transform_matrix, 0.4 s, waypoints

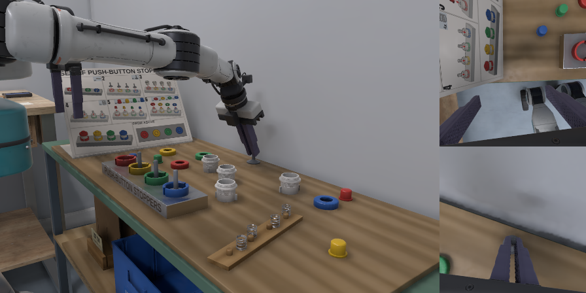R 736 -102 50, 46 4 -88, 10 -100 0, 8. L 340 260 166, 0 0 -100, 0 -100 0, 128. Base. Camera -78 -865 344, 65 72 -25, 75 -67 0
right matrix: 0.880 0.100 0.464 0.736 0.089 -0.995 0.045 -0.102 0.466 0.002 -0.885 0.050; gripper: 0.008
left matrix: 1.000 0.000 0.000 0.340 0.000 -1.000 0.000 0.260 0.000 0.000 -1.000 0.166; gripper: 0.128
base: 0.000 0.000 0.000

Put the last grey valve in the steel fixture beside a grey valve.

right matrix: 0.881 0.099 0.463 0.722 0.089 -0.995 0.043 -0.096 0.465 0.003 -0.885 0.089; gripper: 0.000
left matrix: 1.000 0.000 0.000 0.341 0.000 -1.000 0.000 0.260 0.000 0.000 -1.000 0.166
